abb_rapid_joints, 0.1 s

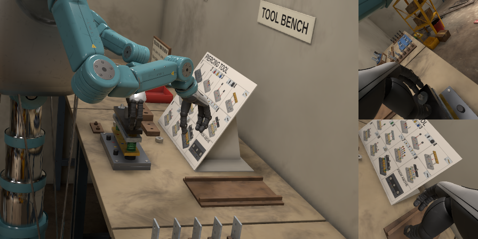R joints 2 48 -12 111 41 -59 10, 420 -328 994, 0 0 -100, 97 26 0, 44, tips 15 18 125, 24 77 125, 7 77 125. L joints 51 -3 -87 77 64 -51 -25, 291 -177 964, 0 -1 -100, 17 99 -1, 37, tips 15 -21 125, 24 -74 125, 7 -71 125. Torso joints 489. Base. Camera -370 -1679 1520, 46 83 -31, 89 -44 12
T_ROB_R: MoveAbsJ [1.9,48.0,-12.5,110.6,40.8,-58.9,10.0], vmax, fine, tool0;
T_ROB_R: g_MoveTo 44.4;
T_ROB_R: Set_thumb [15.4,17.5,124.5];
T_ROB_R: Set_index [23.7,77.1,125.2];
T_ROB_R: Set_middle [6.9,76.8,125.0];
T_ROB_L: MoveAbsJ [50.7,-3.4,-86.6,77.2,63.5,-51.5,-24.6], vmax, fine, tool0;
T_ROB_L: g_MoveTo 36.8;
T_ROB_L: Set_thumb [14.9,-20.5,124.5];
T_ROB_L: Set_index [23.9,-73.8,125.4];
T_ROB_L: Set_middle [6.5,-70.9,125.3];
Set_torso [488.9];
Set_base [0.0,0.0,0.0];

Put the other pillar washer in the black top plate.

T_ROB_R: g_MoveTo 44.7;
T_ROB_R: Set_thumb [15.6,17.2,124.6];
T_ROB_R: Set_index [23.0,76.8,125.2];
T_ROB_R: Set_middle [6.9,77.0,125.1];
T_ROB_L: MoveAbsJ [50.9,-3.3,-86.5,77.7,63.5,-51.7,-24.3], vmax, fine, tool0;
T_ROB_L: g_MoveTo 29.2;
T_ROB_L: Set_thumb [15.4,-27.7,123.5];
T_ROB_L: Set_index [23.4,-70.2,124.9];
T_ROB_L: Set_middle [6.5,-67.9,124.8];
